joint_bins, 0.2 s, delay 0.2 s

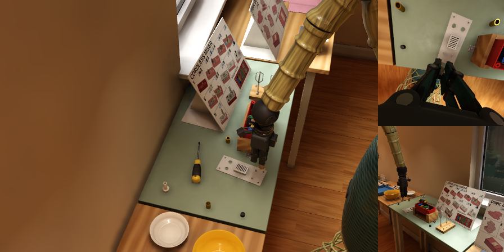R joints 154 1 22 134 -26 -24 43, 507 -76 150, 0 0 -100, 0 -100 0, 11. Torso joints 625. Base. Camera 286 888 1393, 31 -60 -74, -91 -42 -4

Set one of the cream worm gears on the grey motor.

132 142 113 125 121 121 117 18 128 128 128 128
